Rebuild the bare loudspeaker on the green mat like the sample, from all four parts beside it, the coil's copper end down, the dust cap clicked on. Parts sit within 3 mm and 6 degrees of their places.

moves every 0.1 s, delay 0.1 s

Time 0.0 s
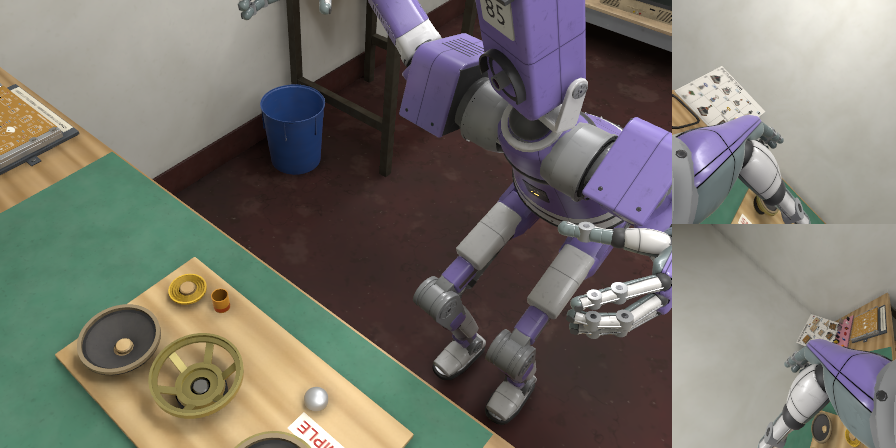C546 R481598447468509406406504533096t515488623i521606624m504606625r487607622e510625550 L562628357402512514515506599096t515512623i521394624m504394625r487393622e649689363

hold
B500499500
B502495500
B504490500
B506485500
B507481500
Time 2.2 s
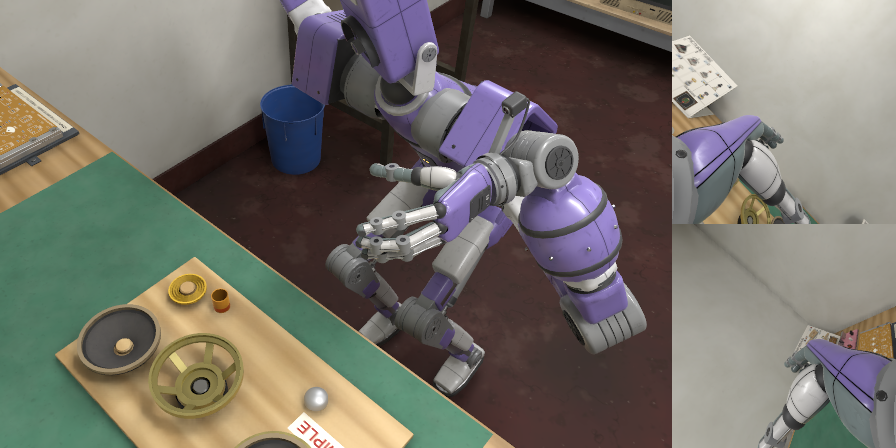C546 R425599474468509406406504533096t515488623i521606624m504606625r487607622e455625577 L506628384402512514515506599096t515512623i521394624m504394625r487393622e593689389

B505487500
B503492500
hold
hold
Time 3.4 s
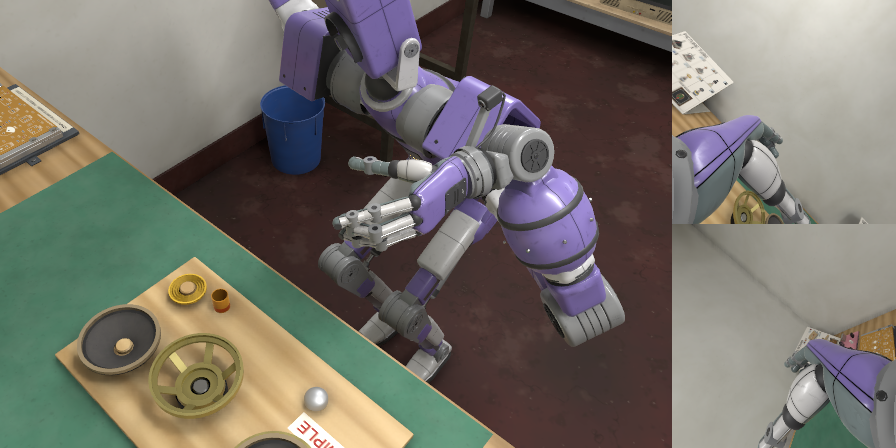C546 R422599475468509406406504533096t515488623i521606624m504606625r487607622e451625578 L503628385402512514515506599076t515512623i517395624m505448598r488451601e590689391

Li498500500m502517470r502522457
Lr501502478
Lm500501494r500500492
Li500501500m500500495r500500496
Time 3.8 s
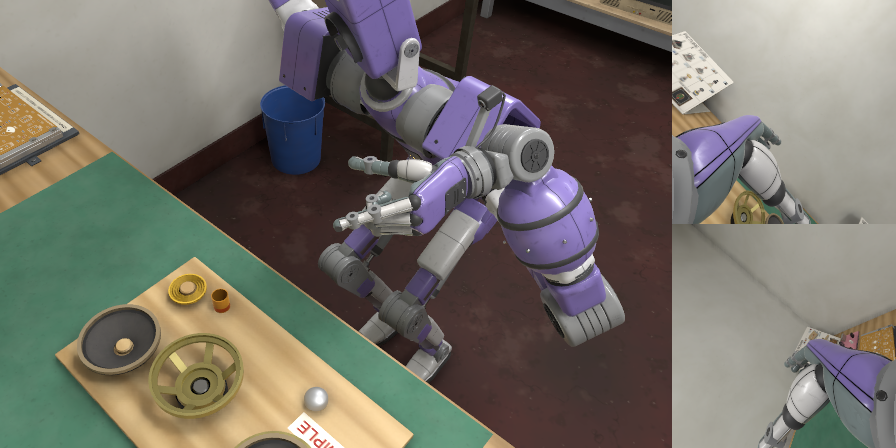C546 R422599475468509406406504533096t515488623i521606624m504606625r487607622e451625578 L503628385402512514515506599072t515512623i515395624m506457577r490460567e590689391

L495502500500499498500t500494501i500506501r500500498
L486505500500498494500t500489501i500511501
L476510501501496490500t500488501i500514501e492478491
L467516501501495486500t500487500i500514500e473476486
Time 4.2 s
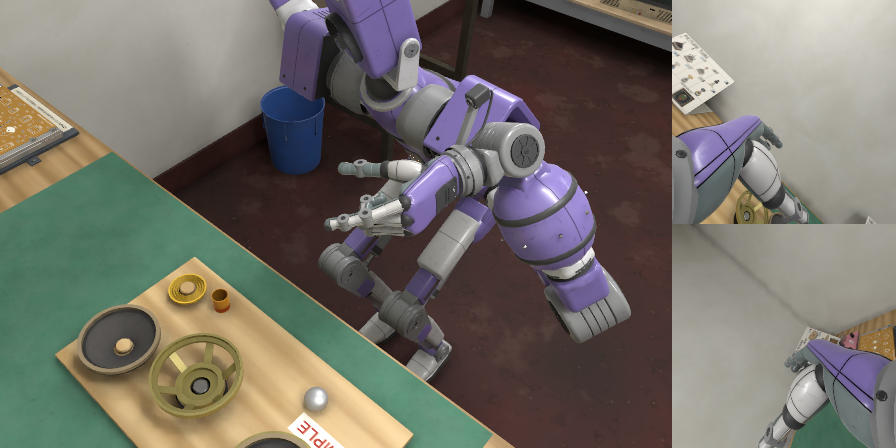C546 R422598475468509406406504533096t515488623i521606624m504606625r487607622e451625578 L498630385403520511512505599055t515502624i515407625m506457574r490460566e589683389

L462521503501494484500t500488500i500513500
L462525507501494482500t500487500i500512500
L465532512501493482500t500489500i500505500
L469538517501493482500t500496500i500505500
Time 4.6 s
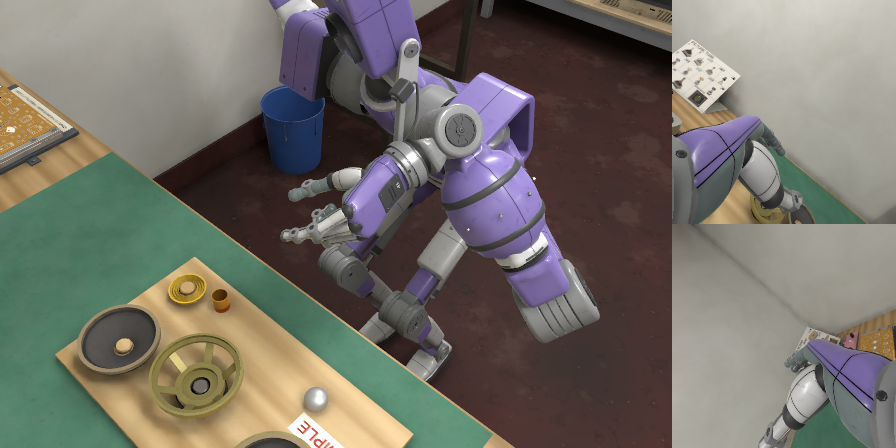C546 R422598475467509406406504533096t515488623i521606624m504606625r487607622e451625578 L483642388410543503504501600033t515487624i516421625m506457574r490460566e570676383

L475543521501494483500t500497500e469486497
L481545524501495485500t500498500e482481499
L486548526501495486500t500495499i500506499r500500499e484480500
L489550529501495486500t500499500i499500500r500500501e479481500
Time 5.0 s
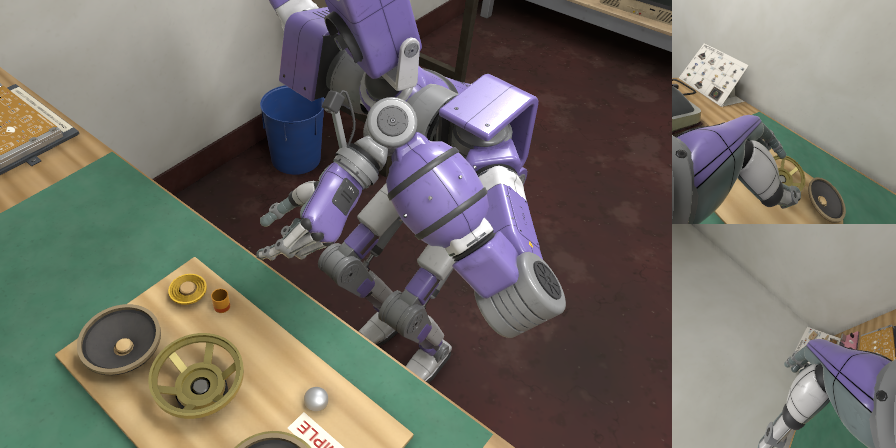C546 R422598475468509406406504533096t515488623i521606624m504606625r487607622e451625578 L474662397422562497495500600027t515483624i516425625m506457574r490460566e559670382

L491549528501496487500r500500501e476482502
L492547527501496488500e473482503
L494539523501497490500i500499500e474483505
L496530517501498492500e479487505
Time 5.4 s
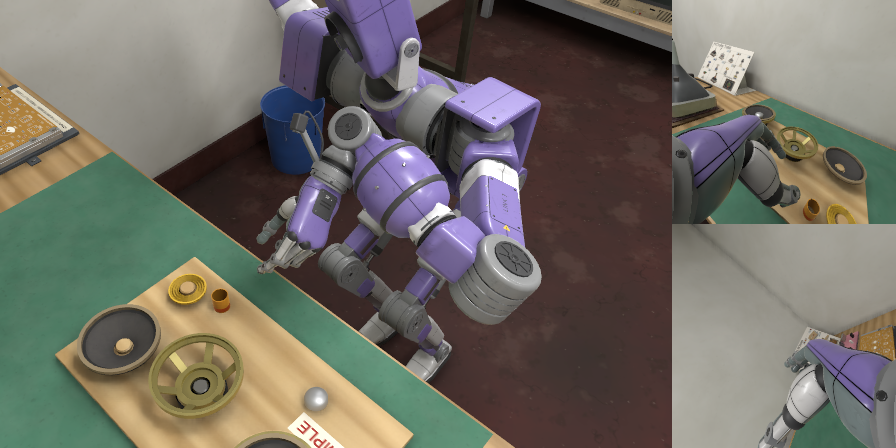C546 R422598475468509406406504533096t515488623i521606624m504606625r487607622e451625578 L471683409434575493489500599028t515483624i515424625m506457574r490460567e549662383

L498518510501499495500t500499500r500500499e488492503
hold
L500501500500500499500
hold
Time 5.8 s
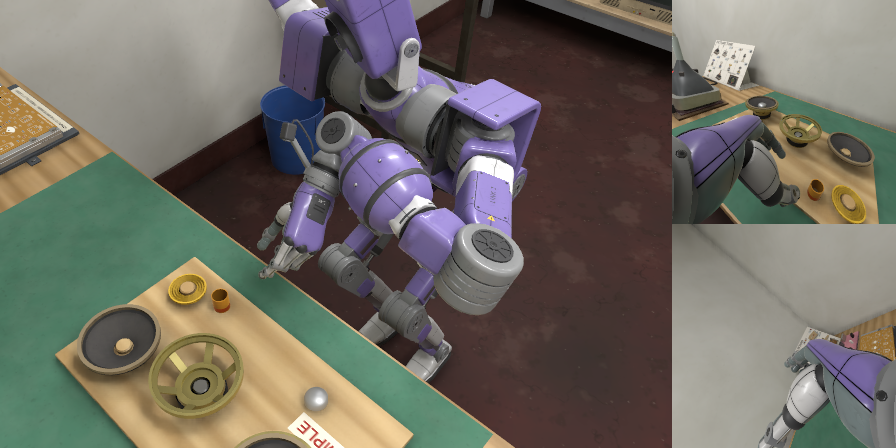C546 R422598475468509406406504533096t515488623i521606624m504606625r487607622e451625578 L471686411436577492488500599028t515483624i515424625m506457574r490460566e546660384

hold
L494504500500500498500e496495501
L486510498501500494500e490491503
L477517497501500490500e481492505
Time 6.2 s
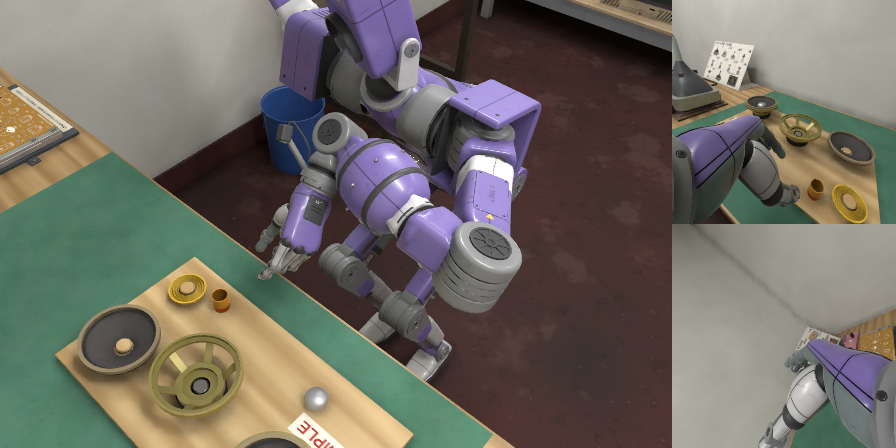C546 R422599475468509406406504533096t515488623i521606624m504606625r487607622e451625578 L468688410440579493488500599027t515483624i515424625m506457574r490460566e543658385

L470522495501500487500e473490509
L468525495502500487500e471494510
L471524495502500488500e472501510
L478523496501500491500e477507508
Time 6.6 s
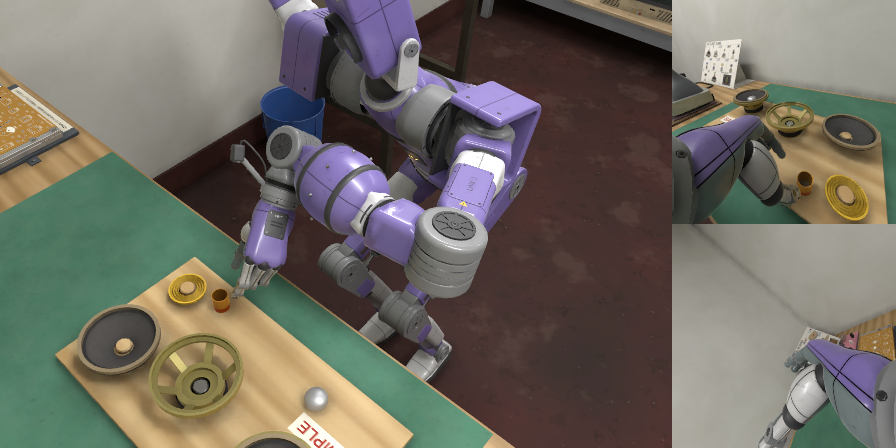C546 R422599475468509406406504533096t515488623i521606624m504606625r487607622e451625578 L456698408456589495488500599027t515483624i515424625m506457574r490460566e532657389

L486520498500500495500e485508505
L492517499e494507501
L495516500
L497511500
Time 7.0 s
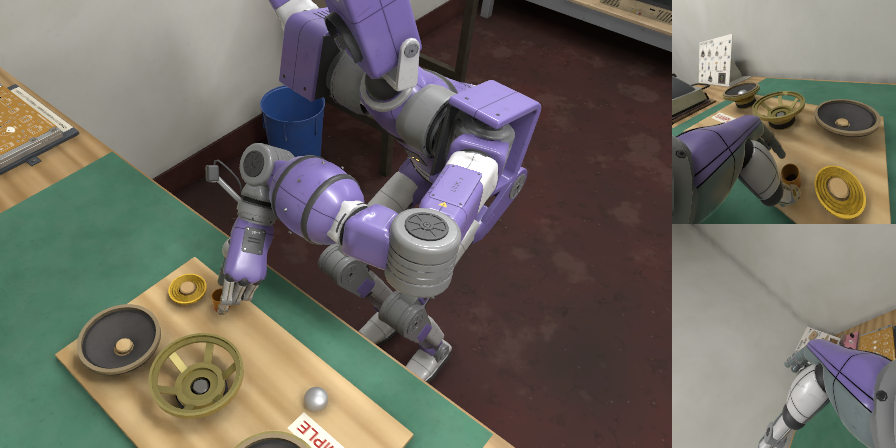C546 R422598475468509406406504533096t515488623i521606624m504606625r487607622e451625578 L452706407460591495488500599027t515483624i515424625m506457574r490460566e527660390

L499506500
hold
hold
Lt500497500i500503500
Lt500491500i500509500
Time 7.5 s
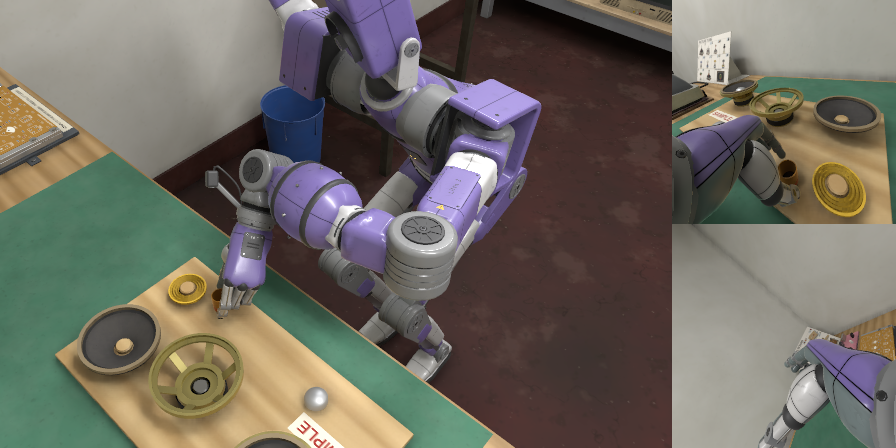C546 R422599475468509406406504533096t515488623i521606624m504606625r487607622e451625578 L451708407460591495488500599025t515481624i515425625m506457574r490460566e527661390

Lt500488500i500511500
Lt500489500i501512500
Lt500499500i500502500
Lt500497498i500505498m500500498r500500498
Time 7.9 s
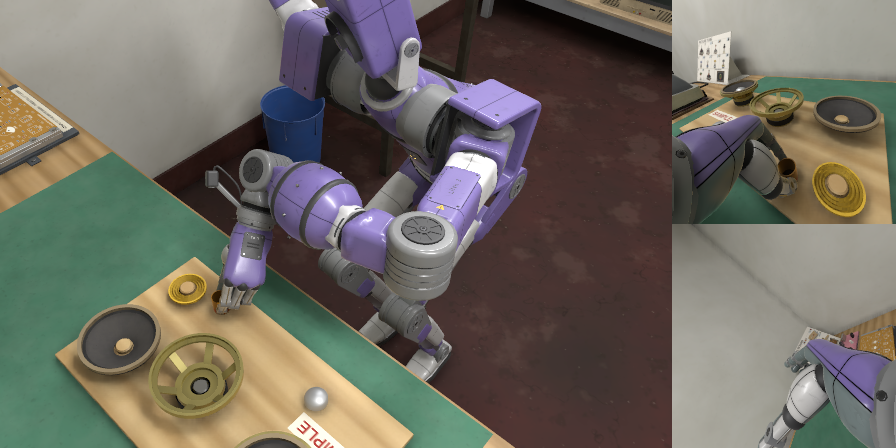C546 R422599475468509406406504533096t515488623i521606624m504606625r487607622e451625578 L451707407460591495488500599014t515473625i515433626m506457574r490460566e527661390

Lt500496498m500500497r500500497
Lt501493499i501506499m500500497r500500497
Lm500500497r500500497
Lm500500497r500500497
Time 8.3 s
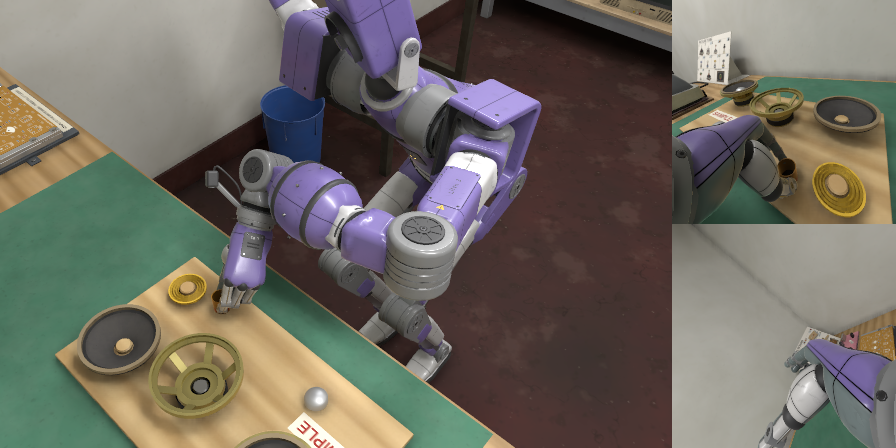C546 R422599475468509406406504533096t515488623i521606624m504606625r487607622e451625578 L451707407460591495488500599012t515473624i515434625m506457570r490460562e527661390

Lt500494499m500500497r500499498
L500499500
L500493500
L500485500m500499499r500499499
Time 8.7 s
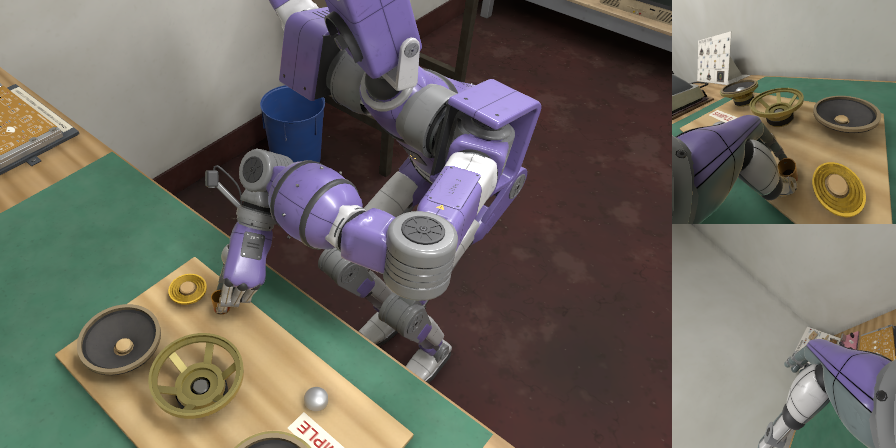C546 R422599475468509406406504533096t515488623i521606624m504606625r487607622e451625578 L451706407460591495488500599012t515472624i516434626m506457568r490459560e527660390

L500476500
L500470499e503482502
L501465494500499500500
L503465487500498500500
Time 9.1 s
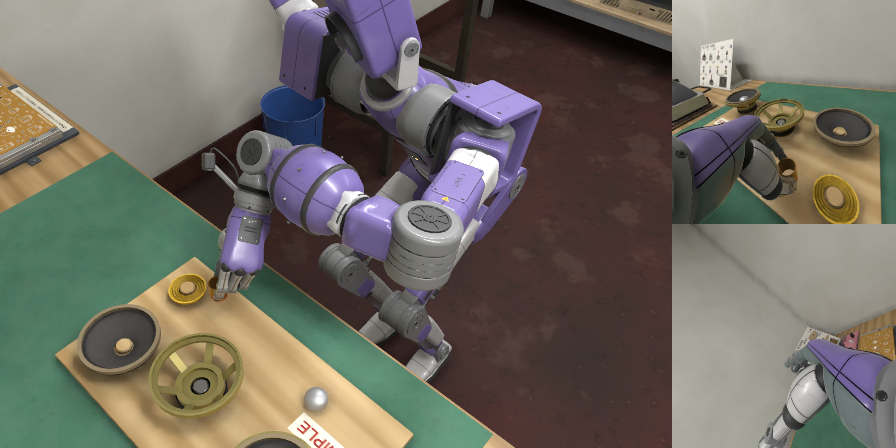C546 R422598475468509406406504533096t515488623i521606624m504606625r487607622e451625578 L452694407459591495487500599013t515472624i516434626m506456567r490458559e528654391

L506475472500495500500
L507484459500492500500
L508491453500490500500e518499493
L509494452500490500500e517499495
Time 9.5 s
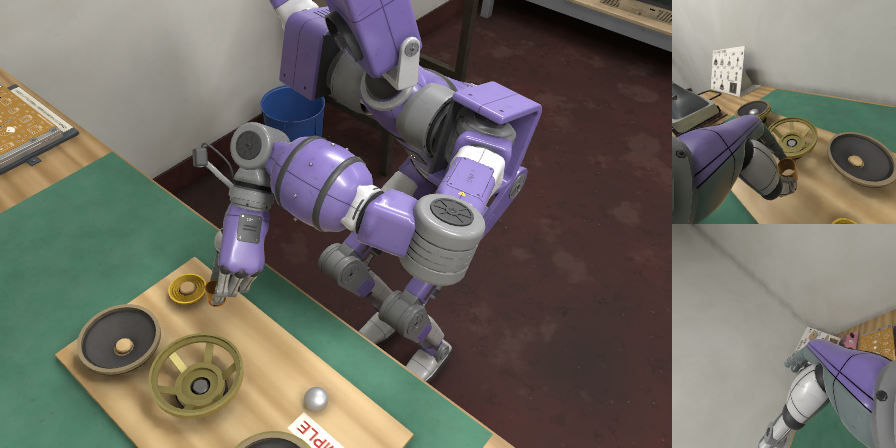C546 R422599475468509406406504533096t515488623i521606624m504606625r487607622e451625578 L455686391460591491477500597013t515472624i516434626m506456567r490458559e535651389

L509496453500491500500e516500495
L509496455499491500500e512501496
L507496466499493500500t502494499e507500498
L505498477499495500500
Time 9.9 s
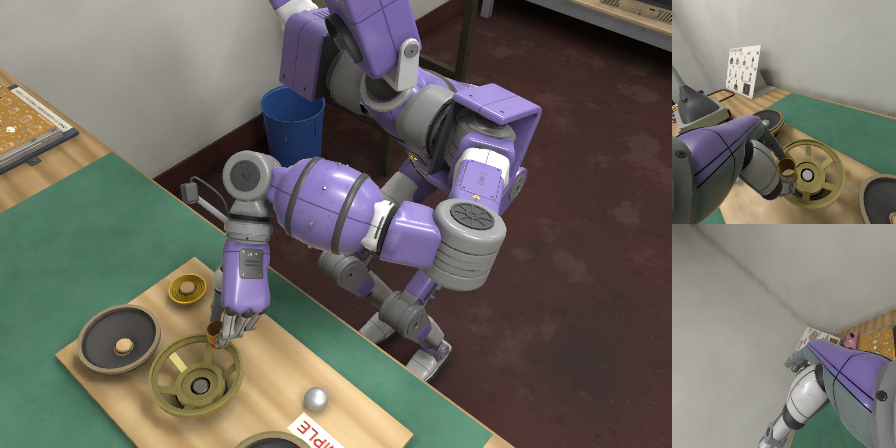C546 R422598475468509406406504533096t515488623i521606624m504606625r487607622e451625578 L458685373462592486465500594013t515472625i516434626m506456567r490458559e540651387

L502500489
hold
L500500500
hold
L498501500
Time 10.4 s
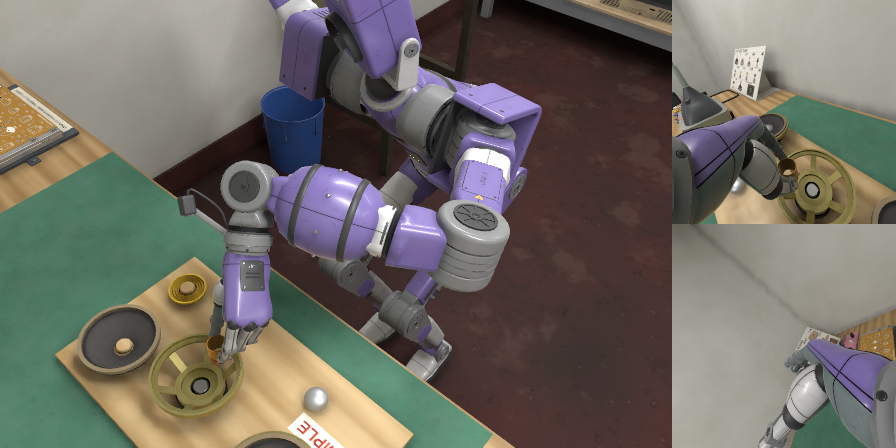C546 R422599475468509406406504533096t515488623i521606624m504606625r487607622e451625578 L459685370462591485464501593013t516472625i516434626m506456567r490458559e541652387

L492507498
L486513497
L482519496
L481522495
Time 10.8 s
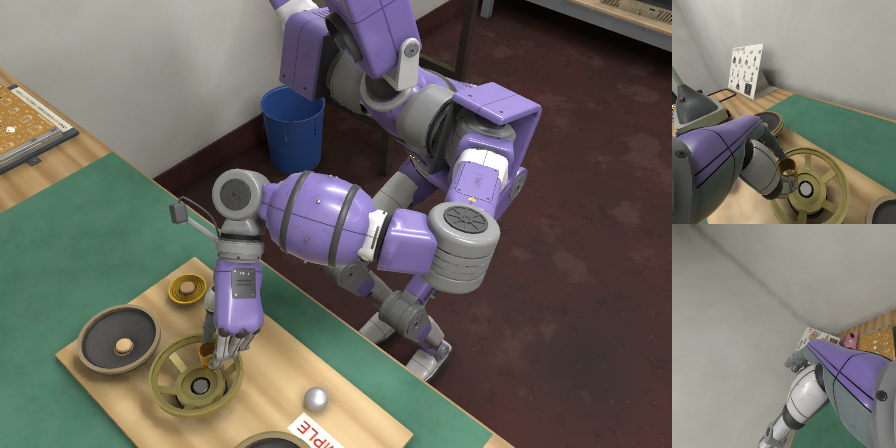C546 R422599475468509406406504533096t515488623i521606624m504606625r487607622e451625578 L454689369463591485463501593013t516472625i516434626m506456567r490458559e536654387

L485522496501500500500
L492519498
L497517500500500500500t499494498e498505500
L500514500
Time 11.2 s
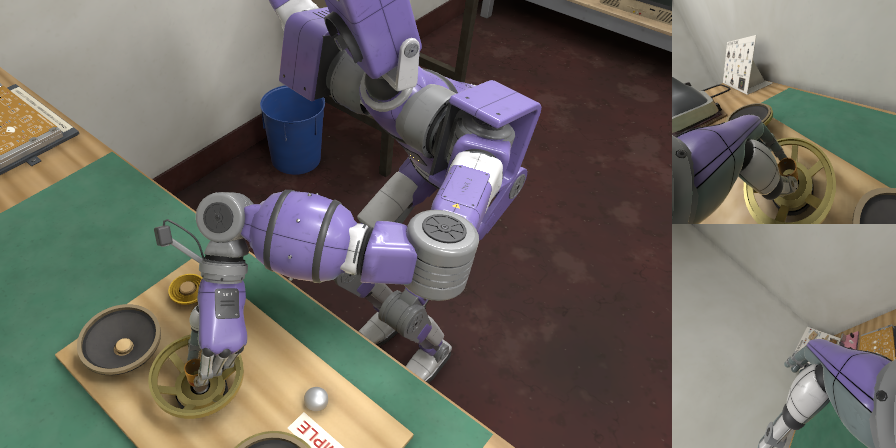C546 R422598475468509406406504533096t515488623i521606624m504606625r487607622e451625578 L450698368463592485463500593013t516472625i516434626m506456567r490458559e532658388

L500508500
hold
hold
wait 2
L501501500t501495499i500507498
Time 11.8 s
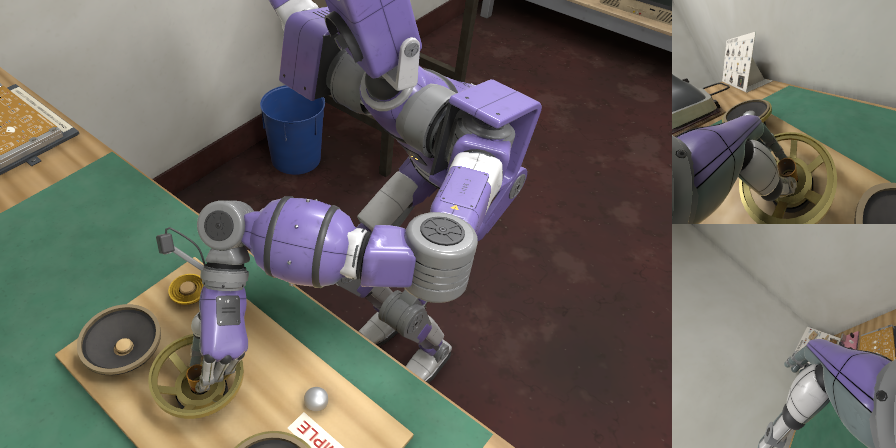C546 R422599475468509406406504533096t515488623i521606624m504606625r487607622e451625578 L450700368463592485463500593013t515472624i516434626m506456567r490458559e533659388

L501503500
L500505500
L500506500
L500506500
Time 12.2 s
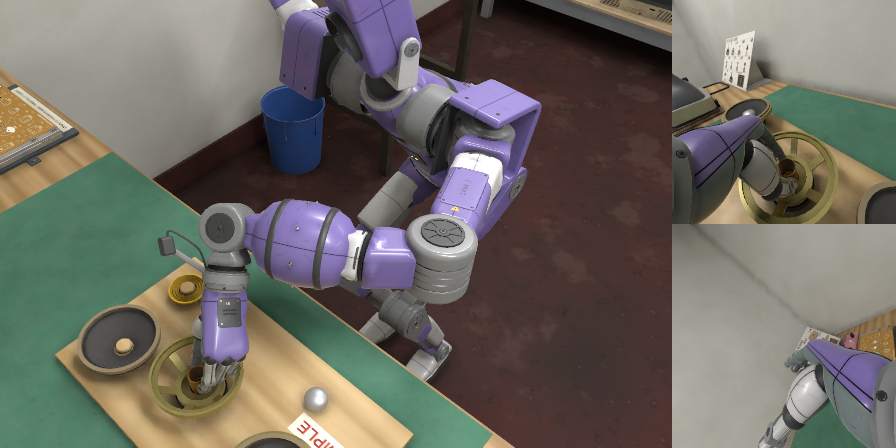C546 R422599475468509406406504533096t515488623i521606624m504606625r487607622e451625578 L450702368463592485463500593013t516473624i515434625m506456567r490458559e533660388

hold
L500504501
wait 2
L500501500
L500499500
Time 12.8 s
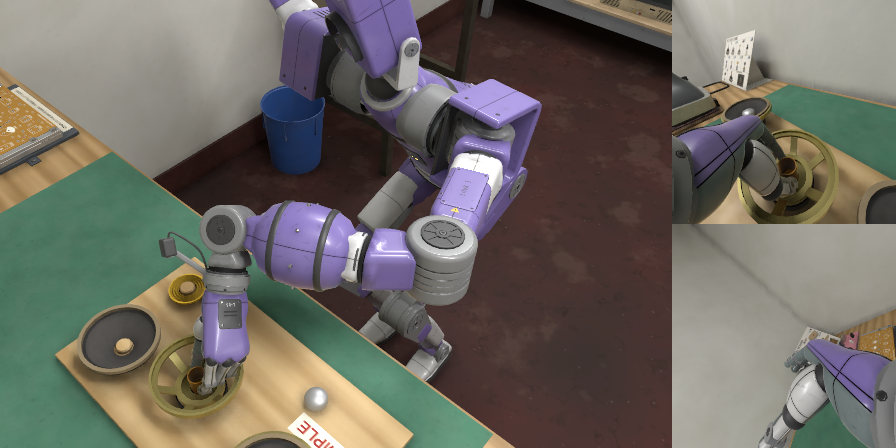C546 R422599475468509406406504533096t515488623i521606624m504606625r487607622e451625578 L450702368463591485463500593013t516473624i515434625m506456567r490458559e533660388

L499500500
hold
L500501499
hold
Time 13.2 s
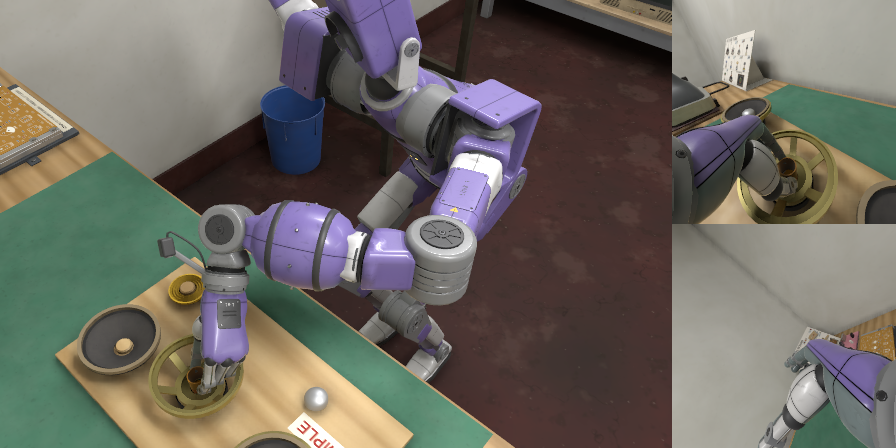C546 R422599475468509406406504533096t515488623i521606624m504606625r487607622e451625578 L450702368463592485463500593013t516473624i515434625m506456567r490458559e533660388

L501501500
L501500501
hold
L500500501
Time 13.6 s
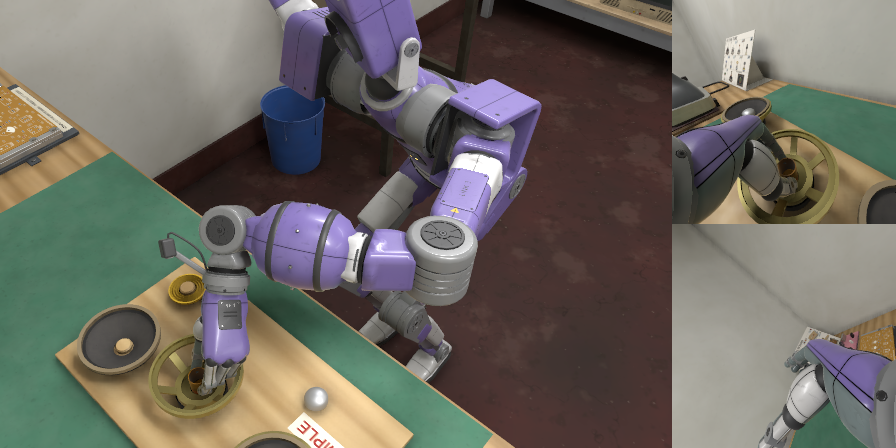C546 R422598475468509406406504533096t515488623i521606624m504606625r487607622e451625578 L450702368463592485463500593013t516473624i515434625m506456567r490458559e533660388

L499500501
hold
L499500501
L499500500
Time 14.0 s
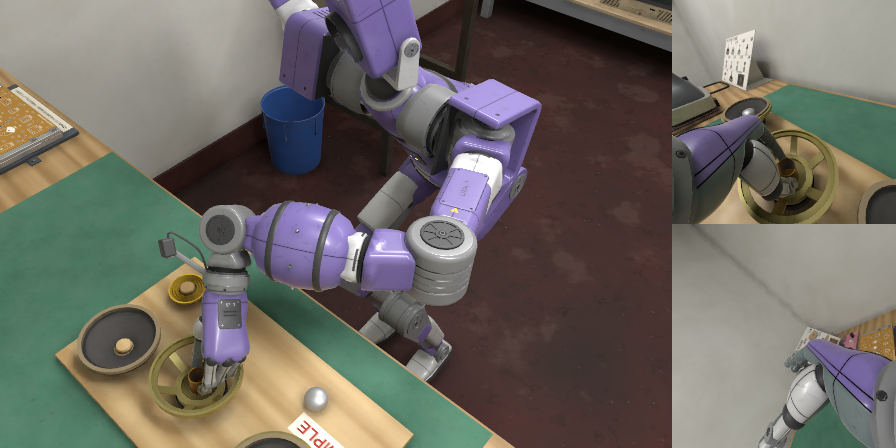C546 R422599475468509406406504533096t515488623i521606624m504606625r487607622e451625578 L450702368463592485463500593013t516473624i515434625m506456567r490458559e533660388

hold
L499500499
L500501500
L501502501t499494499i501506499
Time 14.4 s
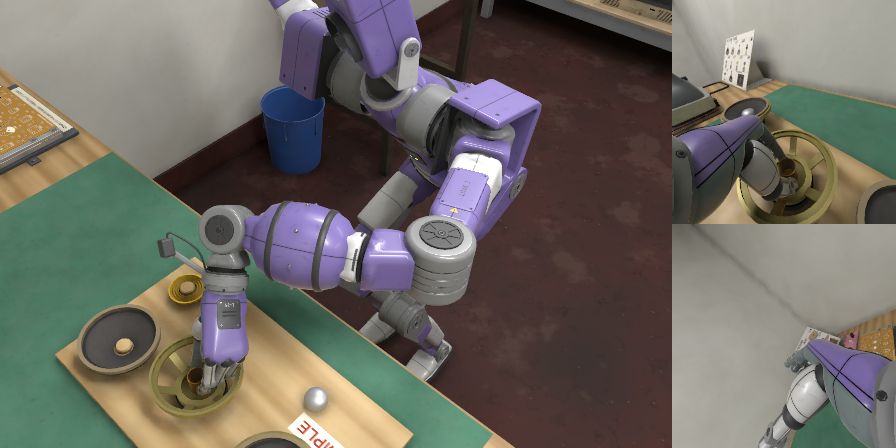C546 R422598475468509406406504533096t515488623i521606624m504606625r487607622e451625578 L449702368463592485463500593013t516473624i515434625m506456567r490458559e532660388

hold
hold
hold
Lt501496499i501505499
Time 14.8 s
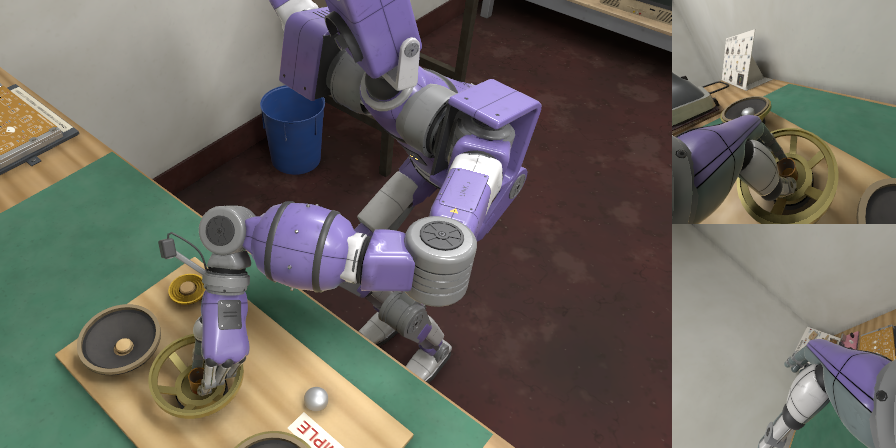C546 R422599475468509406406504533096t515488623i521606624m504606625r487607622e451625578 L450703368463592485463500593013t514472624i515434625m506456567r490458559e533661388

Lt500499500i500502500
Lt500501500i500499500
Lt500501500i500499500
Lt500502500i500498500
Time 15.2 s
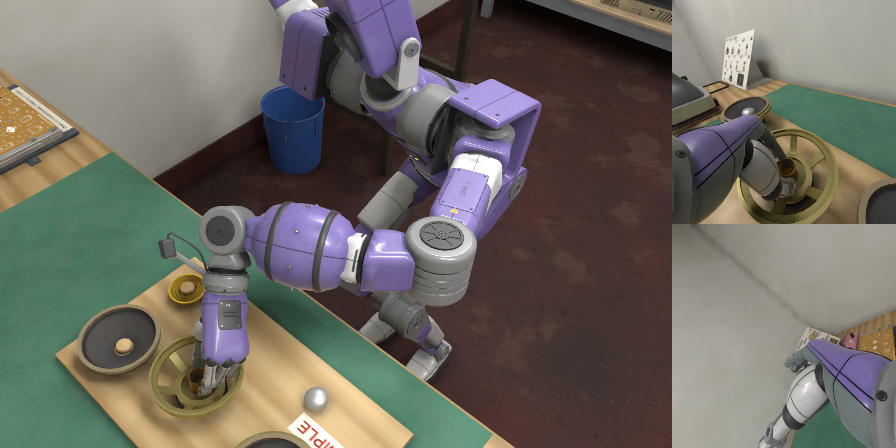C546 R422599475468509406406504533096t515488623i521606624m504606625r487607622e451625578 L450703368463592485463500593015t514474624i515433626m506456567r490458559e533661388

Lt500503500i500498500
Lt500506500i500495500m500500501r500500501
Lm500500502r500501504
Lt501503500m500501505r500501505
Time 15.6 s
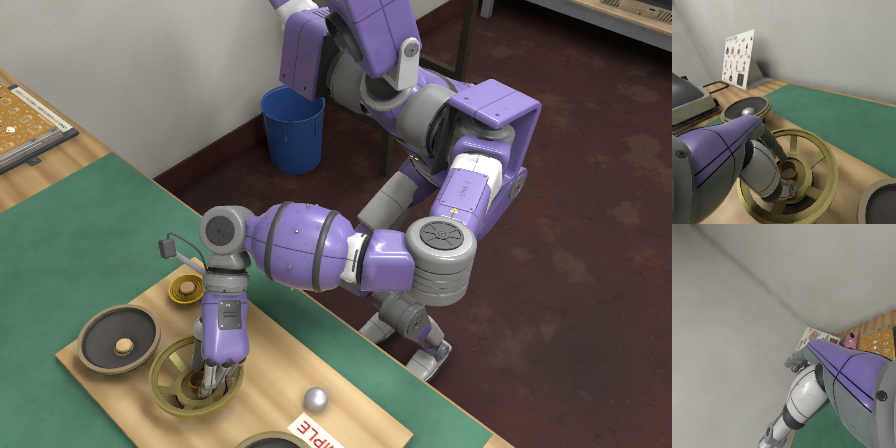C546 R422599475468509406406504533096t515488623i521606624m504606625r487607622e451625578 L450703368463592485463500593022t514479624i515428626m506456568r490458561e533661388

Lm500501505r500501504
Lm500500505r500501503
L500494500m500500502
L501486500m500500502
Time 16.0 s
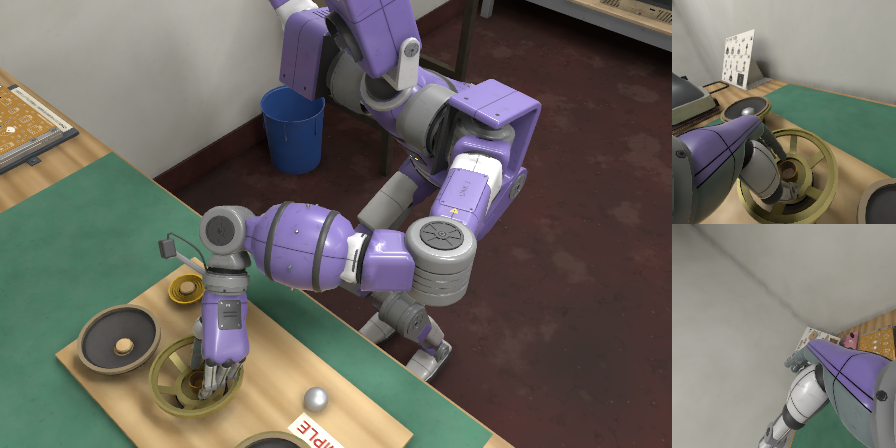C546 R422599475468509406406504533096t515488623i521606624m504606625r487607622e451625578 L450702368463592485463500593023t515479624i515427626m506456573r490460565e533660388

L505475502m500500501e504485501
L508470507499501501500t500502500i500498500
L510475522499505504500t500508500i500492500
L511486537499508508500t500513500i500487500
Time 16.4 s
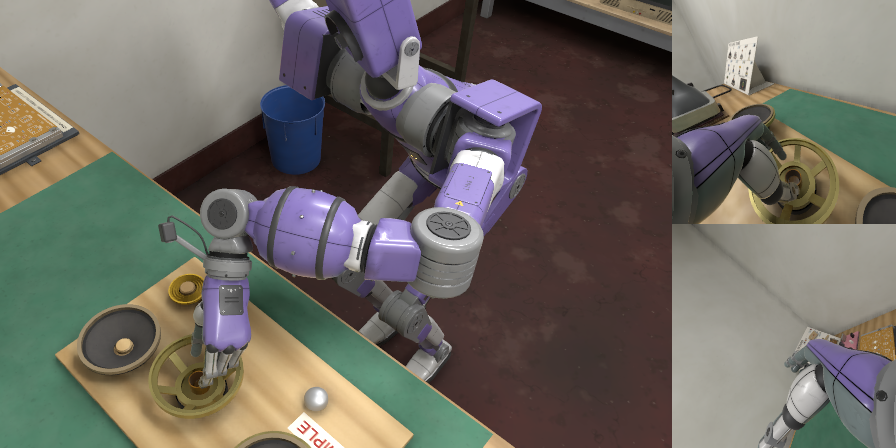C546 R422598475468509406406504533096t515488623i521606624m504606625r487607622e451625579 L452692370461591485465500593025t515480624i515425626m506457574r490460566e536655387

L511496546498510510500t500517500i500484500e517500495
L510501551498511511500t500513500i500488500e513503496
L510504552499511511500e509505497
L510504552499511511500e505504498
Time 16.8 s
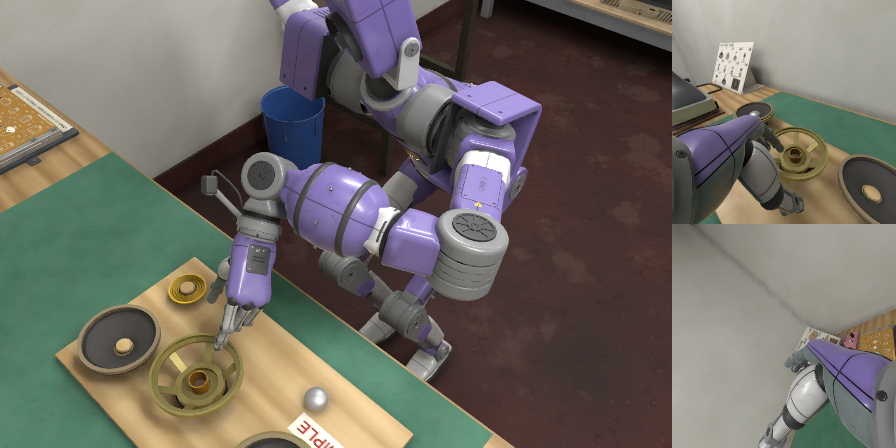C546 R422599475468509406406504533096t515488623i521606624m504606625r487607622e451625578 L456690390446584489479499598051t515498625i515408626m506457574r490460566e542656385

L509505550498511511500
L508505547498511510500
L506503536499509507500
L504502524500506505500
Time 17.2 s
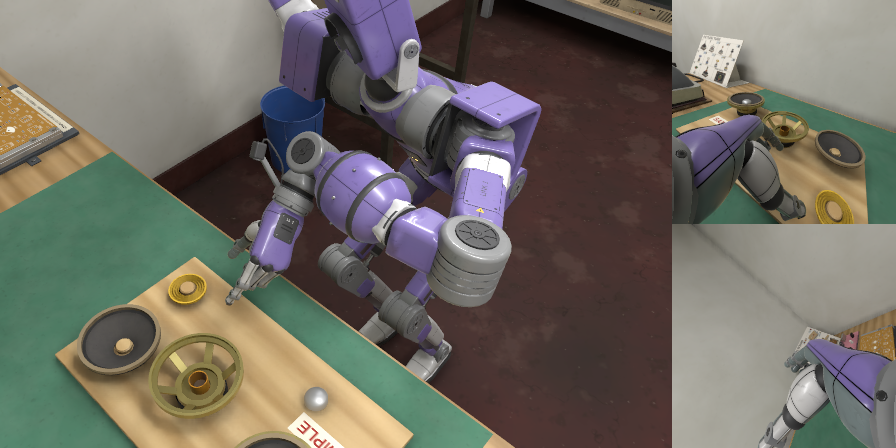C546 R422598475468509406406504533096t515488623i521606624m504606625r487607622e451625578 L459691411433574496494500600053t515500624i515407626m506457574r490460566e541658385

L502501513
hold
hold
L500501500
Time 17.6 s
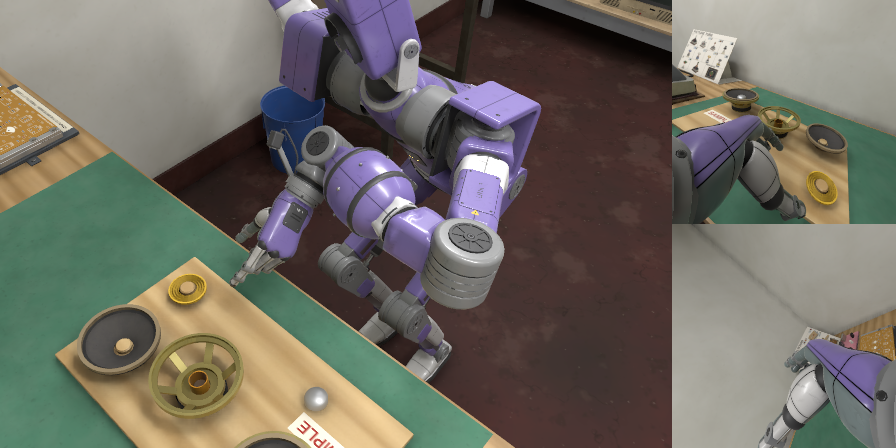C546 R422598475468509406406504533096t515488623i521606624m504606625r487607622e451625578 L460692415431572499498500600053t515500624i515407626m506457574r490460566e540659385

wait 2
L493503500500500497500
L485506499500500492500e484495506
L477510499500500488500e476494509
L473511499500500486500e471494512
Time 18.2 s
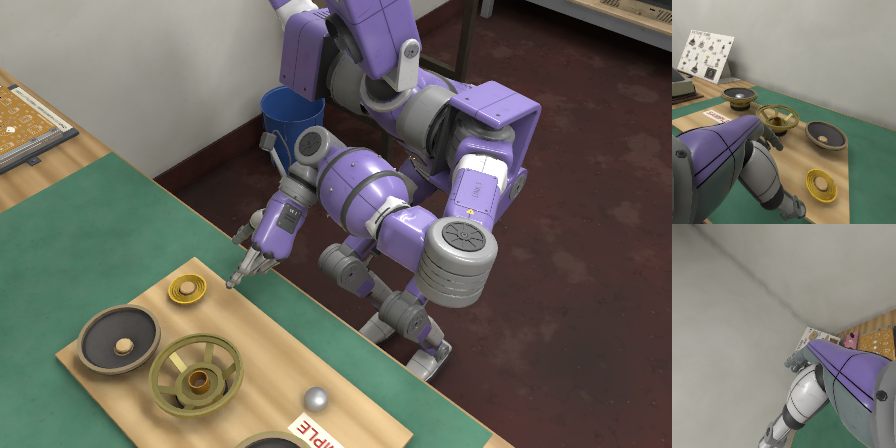C546 R422598475468509406406504533096t515488623i521606624m504606625r487607622e451625578 L456694415436577499498500600053t515500624i515407626m506457574r490460566e534658387

L471513499500500485500e468498514
L470513499500500485500e467499516
L472513500501500486500e470500516
L474514500501500487500e472499517
